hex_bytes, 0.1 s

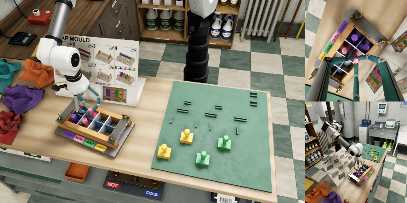R -322 827 663, 1 100 3, 27 -3 96, 16, tips 0 -14 199, 12 7 199, -14 8 199. Base. Camera 914, -5 76 64, 100 6 0

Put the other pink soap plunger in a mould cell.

7FE801824800800800FED800800800800800800800800800800800800
